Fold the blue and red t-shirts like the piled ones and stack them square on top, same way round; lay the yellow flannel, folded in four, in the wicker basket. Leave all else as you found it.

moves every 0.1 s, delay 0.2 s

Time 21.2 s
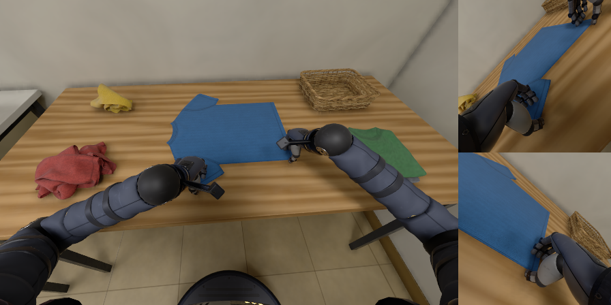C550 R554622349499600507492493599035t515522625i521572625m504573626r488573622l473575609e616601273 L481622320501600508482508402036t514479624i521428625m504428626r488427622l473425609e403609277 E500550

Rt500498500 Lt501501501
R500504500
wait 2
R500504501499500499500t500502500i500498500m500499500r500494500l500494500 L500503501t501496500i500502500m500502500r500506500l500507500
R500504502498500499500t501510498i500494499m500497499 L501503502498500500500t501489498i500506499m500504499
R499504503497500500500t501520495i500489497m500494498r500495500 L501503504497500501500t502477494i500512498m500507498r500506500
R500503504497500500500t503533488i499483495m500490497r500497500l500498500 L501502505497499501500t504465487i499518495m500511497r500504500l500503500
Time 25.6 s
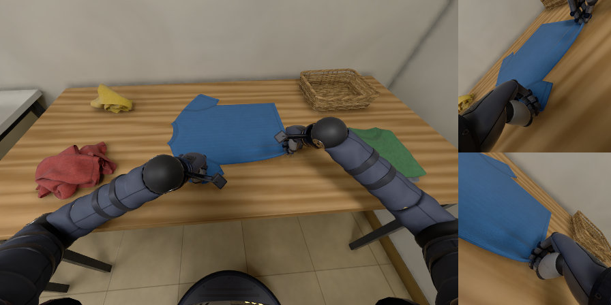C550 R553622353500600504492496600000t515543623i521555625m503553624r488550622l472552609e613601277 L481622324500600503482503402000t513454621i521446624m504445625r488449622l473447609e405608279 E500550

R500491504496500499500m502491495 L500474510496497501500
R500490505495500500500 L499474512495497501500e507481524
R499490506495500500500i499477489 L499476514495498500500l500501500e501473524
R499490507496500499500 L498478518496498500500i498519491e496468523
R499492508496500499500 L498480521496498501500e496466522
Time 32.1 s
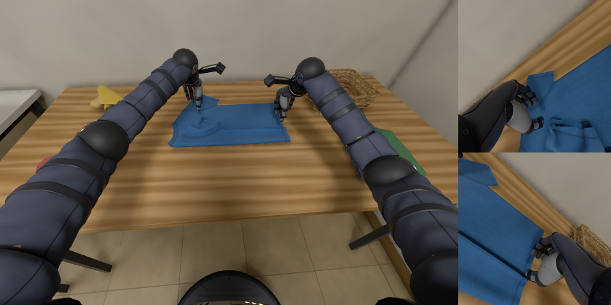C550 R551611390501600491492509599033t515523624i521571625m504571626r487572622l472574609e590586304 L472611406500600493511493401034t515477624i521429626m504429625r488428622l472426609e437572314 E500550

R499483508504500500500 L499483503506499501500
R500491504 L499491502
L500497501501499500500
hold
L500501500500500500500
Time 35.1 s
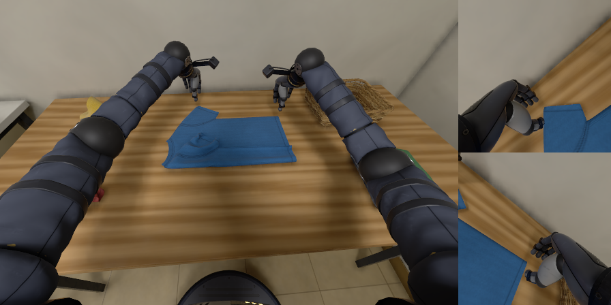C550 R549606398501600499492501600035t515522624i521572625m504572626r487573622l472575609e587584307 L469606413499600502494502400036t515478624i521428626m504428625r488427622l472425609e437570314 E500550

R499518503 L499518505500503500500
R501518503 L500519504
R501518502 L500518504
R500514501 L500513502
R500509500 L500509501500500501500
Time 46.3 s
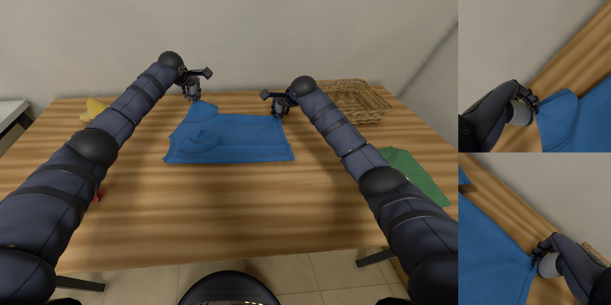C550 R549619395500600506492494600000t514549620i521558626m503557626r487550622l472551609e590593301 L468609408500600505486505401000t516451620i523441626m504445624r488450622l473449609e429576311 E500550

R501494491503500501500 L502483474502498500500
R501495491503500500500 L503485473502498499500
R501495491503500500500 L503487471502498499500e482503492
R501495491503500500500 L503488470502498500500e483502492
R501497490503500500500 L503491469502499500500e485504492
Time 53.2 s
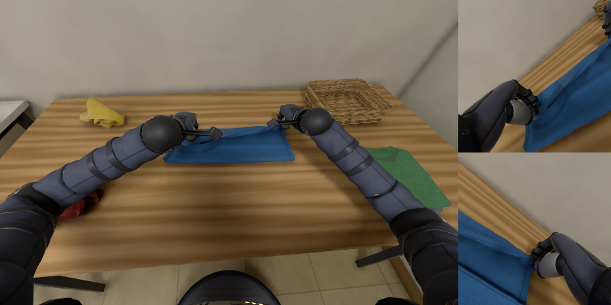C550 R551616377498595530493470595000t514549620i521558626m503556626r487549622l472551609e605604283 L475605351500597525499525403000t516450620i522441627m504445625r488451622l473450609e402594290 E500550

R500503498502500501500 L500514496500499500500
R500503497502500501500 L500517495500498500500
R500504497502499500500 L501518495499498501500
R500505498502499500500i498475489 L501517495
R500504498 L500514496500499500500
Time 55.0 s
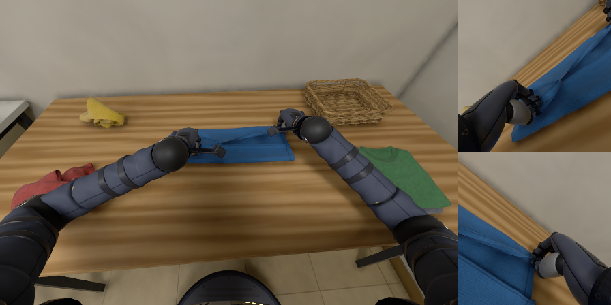C550 R551619376497594534492466594000t512548621i520558626m503558626r487553622l472554609e606606279 L475617347499597524503524403000t517451621i525442627m504445625r488448622l473446609e403600286 E500550

Rt502488503i500503500m501504500r500505500l500506500 Lt500509501i499497499m500497500r500496500l500494500
R500499499t500495500i500504500m500504500l500505500 L500499500i500495500m500496500r500495500l500494500
Ri500504500 Lt500502500
R500499500t499501499 Lr500498500
Rt500498500i500504500m500504500r500504500l500504500 L500499500t500503500i500496500m500496500r500497500l500496500
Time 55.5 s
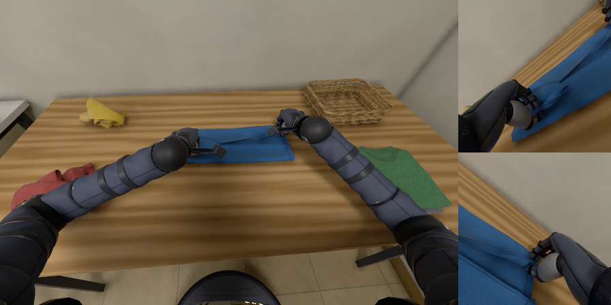C550 R551619376497594534492466594014t516531625i521560625m504560625r487561622l472563609e606606279 L475617348499597524503524403012t515467625i521440625m504440625r488440622l473438609e403600286 E500550

R500499500 Lr500497500
R500498499t500496500i500504500m500504500r500504500l500504500 L500498498499500500500t500503500i500497500m500496500r500497500l500497500
R500497495497500500500t500496500i500503500m500503500r500503500l500503500 L501497494497500500500t500504500i500497500m500496500r500496500l500497500
R500496491493501500500t500496500i500503500m500503500r500503500l500503500 L501496490495500499500i500497500l500497500e500496504
R501495489490501500500t500497500i500504500m500503500r500504500l500503500e503490508 L501496489493500499500t500504500i500496500m500496500r500496500l500496500
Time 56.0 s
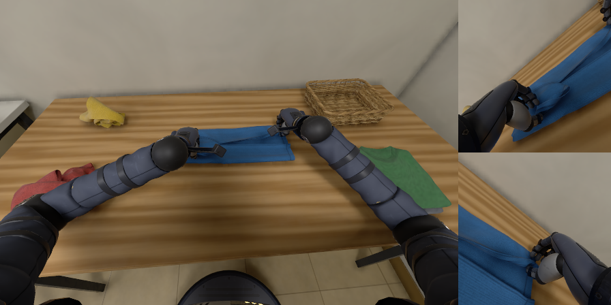C550 R551619375497594533492467594021t515529624i521565625m504565625r487565622l472567609e606606279 L475617347499597523503523403020t515470624i521436625m504435625r488435622l473433609e403600286 E500550

R501493487490500499500t500497500i500504500m500504500l501504500 L500493492491501500500t500503500i500497500r500497500l500497500
R503486485490500499500t500496500i500504500m500504500r500504500l501504500 L497485497491502500500t500504500i500496500m500496500r500496500l500496500
R505479484490500499500t500496500i500503500r500503500l500504500 L493478500490504500500
R506474483491500499500i500503500m500503500r500503500 L490474501491505500500t500503500i500497500m500497500r500497500l500497500
R506475481492500500500t500498500 L487474502493506500500
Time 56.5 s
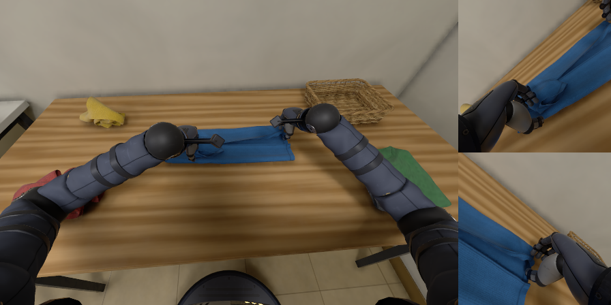C550 R552614368498599517493483598032t515524624i521570625m504570625r487571622l473573609e608601283 L474612343500600509501509400031t515476624i521430625m504430625r488430622l473428609e403596289 E500550

R507480480494500500500i500501500m500501500 L483479502496507500500
R507486479496500500500 L481485502498508500500
R506490478497500500500 L476490503500508500500
R506491477497500499500 L472491505500509500500
R506492477497499499500 L467492507500510500500
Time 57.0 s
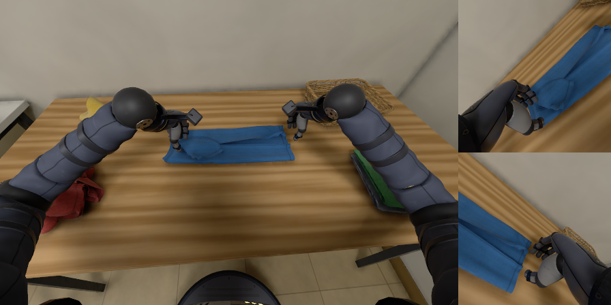C550 R555603357499600506493494600036t515521624i521572625m504572625r487573622l472575609e611596284 L466601343501600500488500401036t515478624i521428625m504428625r488427622l472426609e398589290 E500550

R506492476497500500500 L463492508500511500500
R506493474 L458493508500512500500
R506494474498500500500 L454494509500513500500
R506496473 L450496510500514500500
R506497473 L450497511500514500500
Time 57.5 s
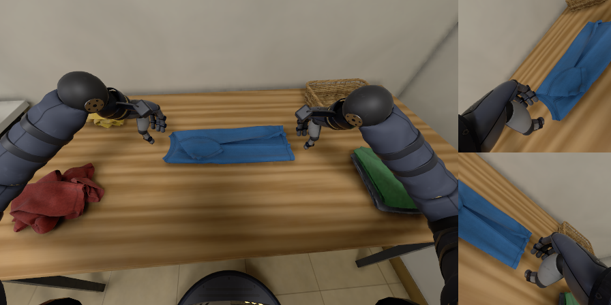C550 R559599344499600502493498600036t515521624i521572625m504572625r487573622l472575609e617594279 L446597347500600500468500405036t515478624i521428625m504428625r488427622l472426609e384583278 E500550

R505499478 L458499510500511500500
R503500485 L470499507501508500500
R502500492 L484500504
hold
R500500500
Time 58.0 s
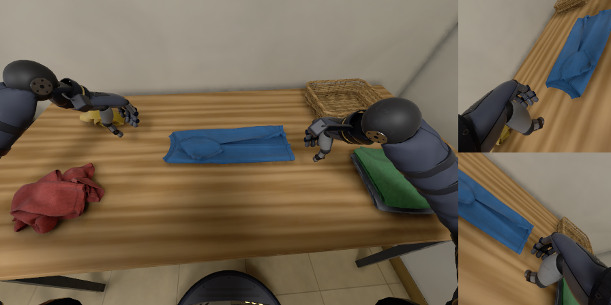C550 R561598332500600501492499600036t515521624i521572625m504572625r487573622l472575609e623592272 L425595352501600500450501414036t515478624i521428625m504428625r488427622l472426609e376578268 E500550

hold
B500500499
B500500489
B500500472
R502500500 L502500500500501500500 B500500458
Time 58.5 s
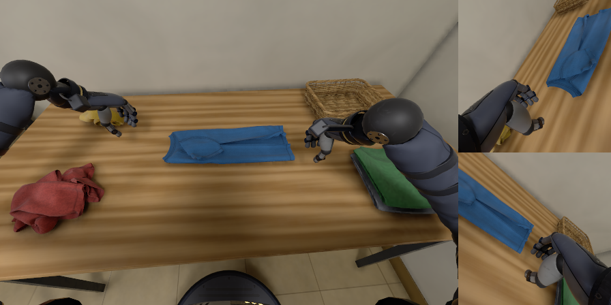C550 R561598332500600501492499600036t515521624i521572625m504572625r487573622l472575609e623592272 L425596352500600500450500414036t515478624i521428625m504428625r488427622l472426609e376577267 E500550

B500500456
B500500466
B500500484
R497499500 L497500499
hold
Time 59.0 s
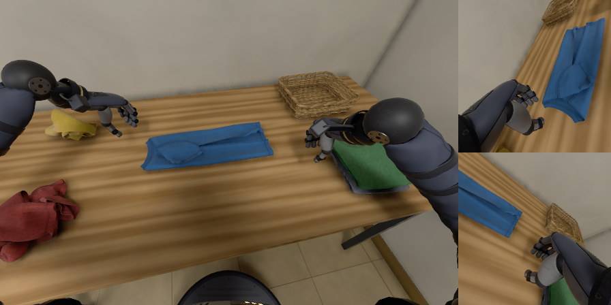C550 R561598332499600501492499600036t515521624i521572625m504572625r487573622l472575609e622592273 L425596352500600500449500414036t515478624i521428625m504428625r488427622l472426609e375578267 E500550

hold
hold
hold
R500500499
hold
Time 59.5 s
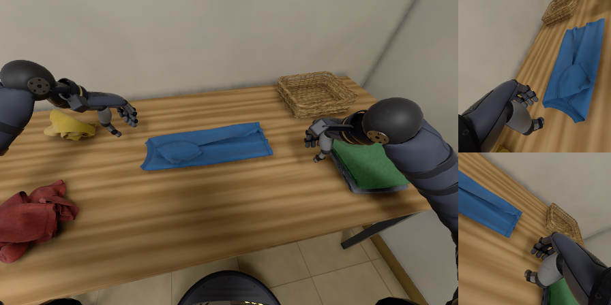C550 R561598332499600501492499600036t515521624i521572625m504572625r487573622l472575609e623592272 L425596352500600500449500414036t515478624i521428625m504428625r488427622l472426609e376577267 E500550

hold
hold
R499500503500497500500 L505500503500501500500
R497500506500493500500 L510500506500502500500
R496500509500489500500 L515500510500503500500
R495500510501486500500 L519500512500503500500
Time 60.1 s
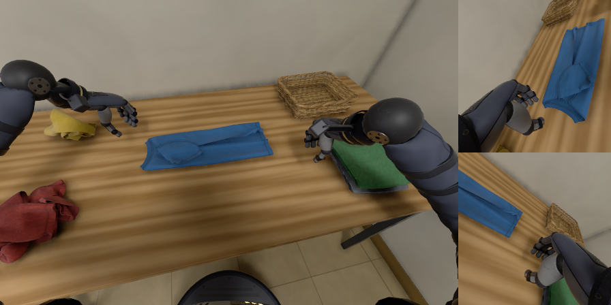C550 R561598333500600501491499600036t515521624i521572625m504572625r487573622l472575609e623592272 L425596352501600500449501414036t515478624i521428625m504428625r488427622l472426609e376578268 E500550

R494500511501485500500 L522500513500504500500
R494500511500485500500 L523500512500504500500
R494501510500485500500 L523501512500504500500
R494501510501485501500 L523501512501504500500
R494500510501485501500 L524501511500505500500
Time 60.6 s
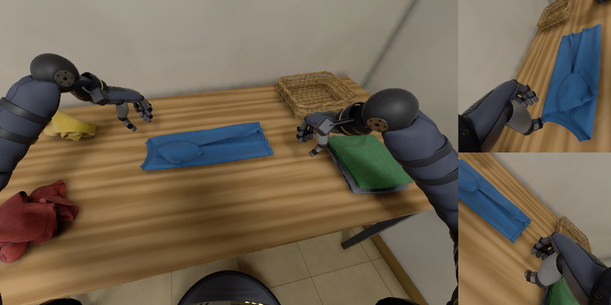C550 R558598338500600501467499594036t515521624i521572625m504572625r487573622l472575609e622592274 L435596358501600500443500418036t515478624i521428625m504428625r488427622l472426609e383581278 E500550

R494500509501486500500 L525500511500505500500
R494501509500486500500 L526501512500504500500
R494502509500486501500 L526501511501504500500
R494501508501486501500 L526501511501505500500
R494501507501486500500 L527501511500505500500
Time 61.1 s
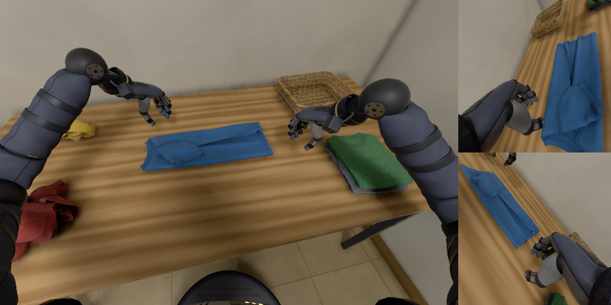C550 R555599343499600501442498582036t515521624i521572625m504572625r487573622l472575609e620592277 L448596365500600500437500423036t515478624i521428625m504428625r488427622l472426609e392582288 E500550

R494501507500487500500 L528501510500505500500
R494502507500487501500 L528502510500505500500
R493502507501486501500 L528502510500505500500
R493502506501487500500 L529501509501505500500
R493501505500487500500 L530501509501506500500
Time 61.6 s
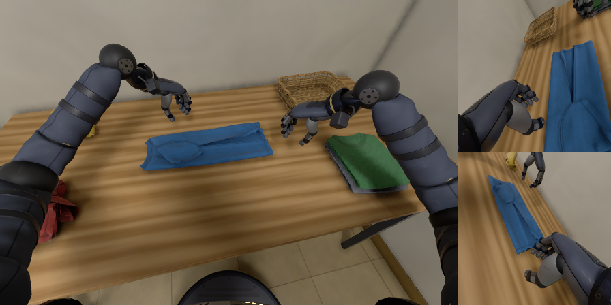C550 R551600347498600501423497564036t515521624i521572625m504572625r487573622l472575609e617592281 L463597371500600500430500429036t515478624i521428625m504428625r488427622l472426609e403582297 E500550

R494502505500487501500 L530502509500506500500
R494502505500486501500 L532503510500506501500
R493503505501485501500 L535504510500506501500
R492503504501483501500 L539504510500507500500
R492504504500482501500 L541505509500508500500
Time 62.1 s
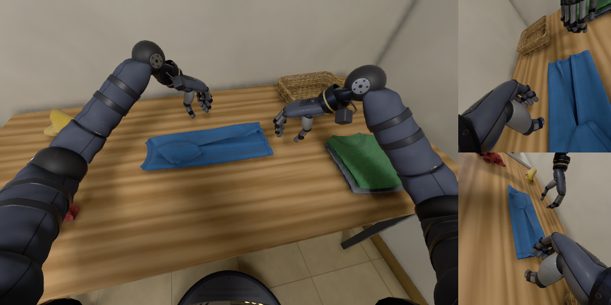C550 R548601350496600501410496543036t515521624i521572625m504572625r487573622l472575609e612592286 L479598376500600500422499437036t515478624i521428625m504428625r488427622l472426609e415581305 E500550

R492505504500482501500 L543506510500509501500
R492506504500482502500 L544508510500509502500
R492506504500482502500 L544509509500508501500
R492507503500483501500 L542509508500508501500
R492508503500486501500 L538509507500507501500
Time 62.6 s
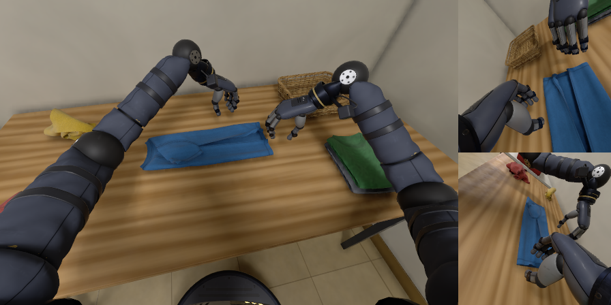C550 R543603352494600500401494511036t515521624i521572625m504572625r487573622l472575609e606592292 L501602382497600499414497450036t515478624i521428625m504428625r488427622l472426609e436577312 E500550

R493508503500488501500 L535510507500506501500e539482503
R494508502500490501500 L530511506500505501500e534480501
R495508502501493501500 L524510505500503501500e531482499
R496510501 L517511503500501500500e523488499
R496511500 L513512502e517493498
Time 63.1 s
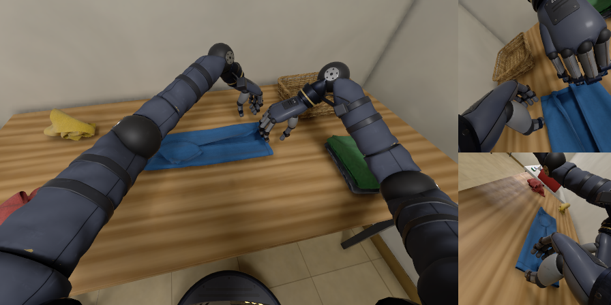C550 R539607354491600498401491485036t515521624i521572625m504572625r487573622l472575609e599591297 L521607386495600498408495461036t515478624i521428625m504428625r488427622l472426609e457568315 E500550

R497513501 L509513502e516496498
R497514501 L508514502e517496497
R498516501 L507515502
R499516500 L506515502
R499513500 L504513501e524494492
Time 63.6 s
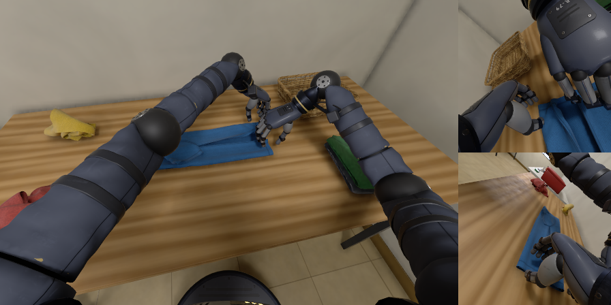C550 R538614355491600499402491482036t515521624i521572625m504572625r487573622l472575609e597593297 L528614387495600497408494462036t515478624i521428625m504428625r488427622l472426609e469564313 E500550

R499509500 L502509500e519494493
R500505500 L500504500e510497496
Le503499499
hold
L500500500
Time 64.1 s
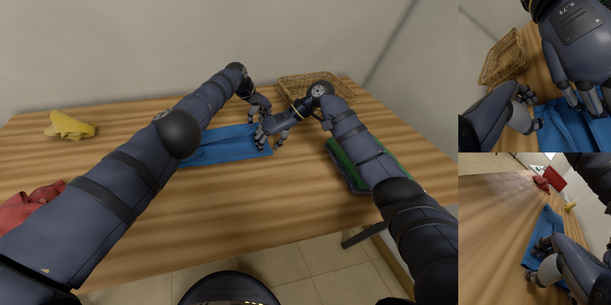C550 R537620355491600499402491482036t515521624i521572625m504572625r487573622l472575609e597596296 L530620388495600498408495462036t515478624i521428625m504428625r488427622l472426609e478562310 E500550

hold
L499501500
R499501500499499499500 L499503500500501500500
hold
R499501500500500500500 L500503500
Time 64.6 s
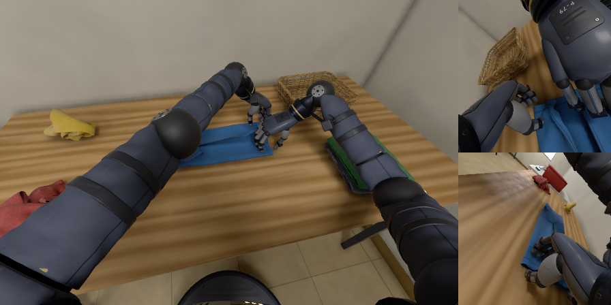C550 R537620355491600499402491482036t515521624i521572625m504572625r487573622l472575609e597596296 L530620388495600498408495462036t515478624i521428625m504428625r488427622l472426609e478562310 E500550

L500503500
L500502499
R500501499 L500502500
L499502500
L499503500
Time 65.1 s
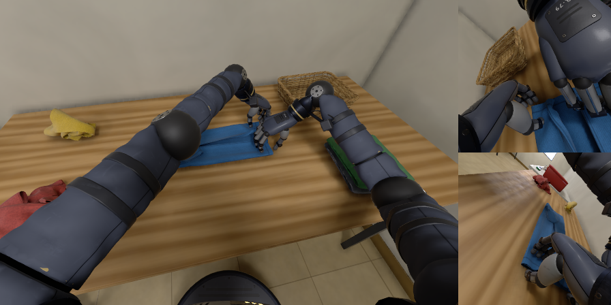C550 R537621355492600498402491482036t515521624i521572625m504572625r487573622l472575609e596596296 L530622387495600498407495463036t515478624i521428625m504428625r488427622l472426609e478563310 E500550

R500500500 Lt501501500
L500502500
L500502500
Lt501502500
hold
Li500499500e495503501
R499501500
R499503500
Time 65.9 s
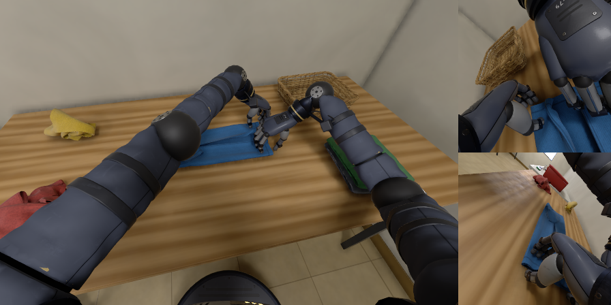C550 R537621355492600498402491482036t515521624i521572625m504572625r487573622l472575609e597596296 L530622387495600498407495463036t515479624i521428625m504428625r488427622l472426609e478563310 E500550

R500504500
hold
Lt501501501
R500502500
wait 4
R499502500 L499502500
R498502500 L498502500t502502500
R496501500t500503500i500499500r500494500l500495500 L497502499t501497499i500501500m500501500r500505500l500505500
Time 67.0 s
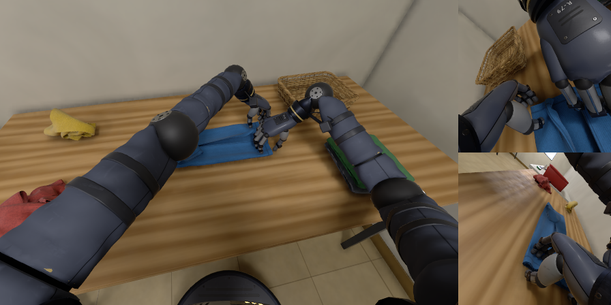C550 R537622355492600498402492482036t515522624i521573625m504572625r487573622l472575609e596596296 L530622387495600498407495462036t515478625i521427625m504428625r488427622l472426609e477563311 E500550

R496501500500500499500t501514497i500494499m500497499 L496502499t501489497i500505499m500503499
R496501500t502524494i499489498m500494499 L496502499t500496500i500504500m500504500r500503500l500503500
R496501499500500499500t504534487i499482495m500490497r500498500l500497500 L497502499500500499500t500496500i500502500m500501500r500502500l500502500
R497501499t504531485i499481494m500489497r500497500l500497500 L498502499501500499500t501483495i500509498m500505499r500503500l500502500
R498501500500500499500t503521490i500485495m500490498r500496500l500495500 L497502499t503468487i499518495m500510497r500504500l500503500
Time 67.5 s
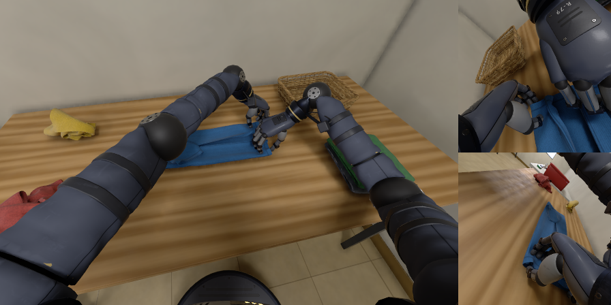C550 R536622355493600498402493482020t516533622i521567624m504569624r487567622l472570609e596596296 L529622387495600498407495463027t516472623i521431625m504430625r488432622l472430609e470566313 E500550

R498501500t502516492i500484494r500496500l500495500 L497502499500500499500t504466484i499520494m500512497l500503500
R497501500500500499500m501493498r500496500l501496500 L498501499t503477488i500515495m501509497r500504500l500504500
R497502499t502517491i499481494m501492498r500496500l501496500 L498500499t503481490i500517494m501508498r500505500l500505500
R497502500500500499500 L497501499t503481490i500518493l500505500
Rt502518490i499480493m500491497r500497500l500497500 L497502499t503480489i499519493m500508497r500504500l500504500
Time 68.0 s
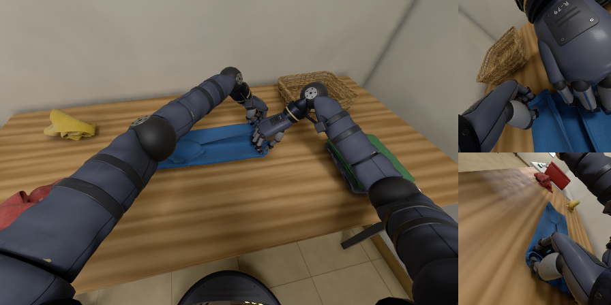C550 R534622354494600498402494482000t517549617i521562624m504561623r487562622l472564609e595596297 L527622386496600499407496462000t516452618i521438624m504439623r488436622l472434609e464569314 E500550

R498502500t502521489i499479492m500491497r500497500l500497500 Lt503479489i498520493m500509497r500503500l500503500
Rt502520489i498480492 L499503500
Rt502519490r500498500l500498500 Lt503479488i498521492m500510497r500502500l500502500
Rt502521488i497479491m500490496r500498500l500498500 Lt504478487i500523491m500510496r500502500l500502500
R500503500i499478491 Lt504477487r500502500l500502500
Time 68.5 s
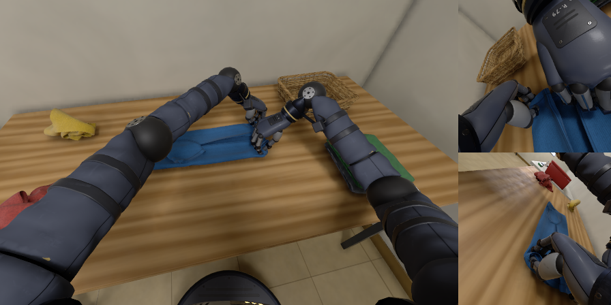C550 R533622354495600499402495482000t518549618i523561625m504559624r487557622l473559609e594596297 L527622386497600499407497463000t516452619i520438625m504441624r488442622l472440609e462569314 E500550

Rt503522488 L499503501m501510496r500502500
Ri497478491m501491496r500499500 Lm501510496l501502500
Rr500499500l500499500 Lt502476486i496524491r500502500
Rt503522487i495479491m501490496r500498500 L500502499
Ri495478491l500499500 Li498524490m501510495l500501500
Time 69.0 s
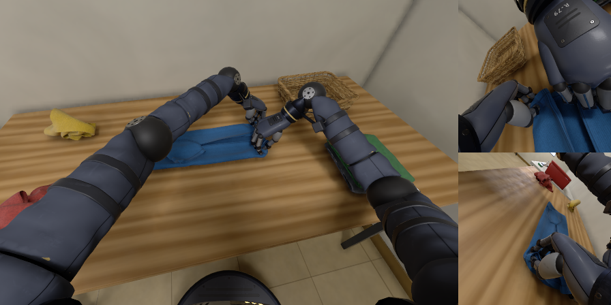C550 R533622354495600499402495482000t517551618i525560625m503558624r487555622l473557609e595596297 L526622386497600499407497462000t518451619i524438625m504442624r488445622l472443609e462569314 E500550

Rl500499500 Lt504475485i503525489r500501500l500501500
Li502526489m501510495
Rt505523486i500476490m502489496r500499500l500499500 Ll500501500
hold
hold
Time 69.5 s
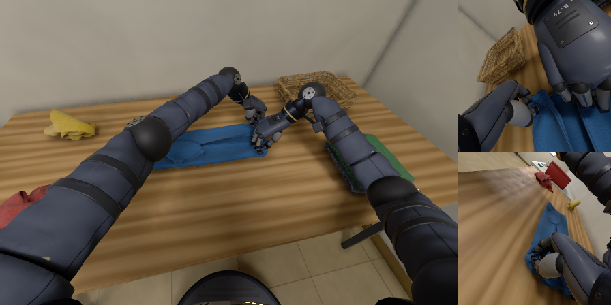C550 R533622354495600499402495482000t515551619i520560625m502558624r487553622l472556609e595596297 L526622386497600499407497462000t517451619i516438626m504444624r488447622l473445609e462569314 E500550

Rm502489495l500499500
Rt505524485
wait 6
R500496501 L499495500500500500500
R498487500500500499500 L497487500500501499500e488491502
R495478499501500499500 L495477500501501498500e482484505
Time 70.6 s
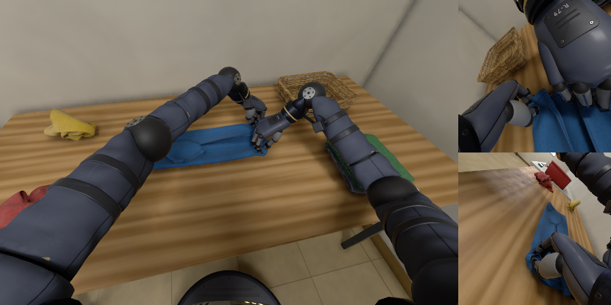C550 R533622354495600499402495482000t515550619i517560625m503557625r487553622l472554609e594596297 L526622386497600499407497462000t518451619i518438626m504444624r488447622l473445609e462569314 E500550

R492471498501500499500 L492471498501501497500e478483506
R490470498 L491470497501501497500
R489472498500499499500 L489472498501501497500
R487474498 L487473498
R485474497500500499500 L484474497500501498500
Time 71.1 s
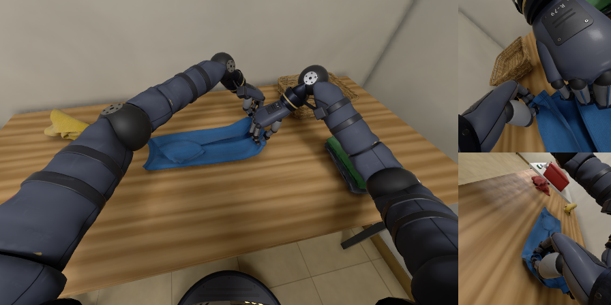C550 R530609353497600500402497482000t515550619i517560625m503557625r487553622l472554609e593592300 L523609385501600501407501464000t518451619i518438626m504444624r488447622l473445609e452563316 E500550

R481475495500500498500 L481475496500501497500
R478476495 L478476496501501497500
R476478495 L476479495501502498500
R475481495500500499500 L475481495500502498500
R475484495 L475484495500501498500m500509496
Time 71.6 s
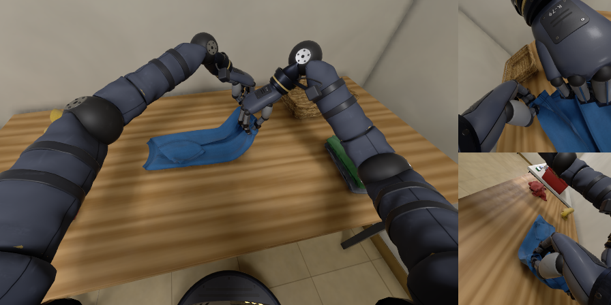C550 R520596351499600500402499481000t515550619i517560625m503557625r487553622l472554609e588586306 L513596383505600502406506466000t518451619i518438626m504444624r488447622l473445609e439560316 E500550

R475486495501500499500 L474485495501501497500
R473487495 L473487495
R471487494500499499500 L471488494500501498500r500501500
R471489494e482488508 L471489494500501498500m501508496
R471490494e488483508 L470490494500501497500l500501500
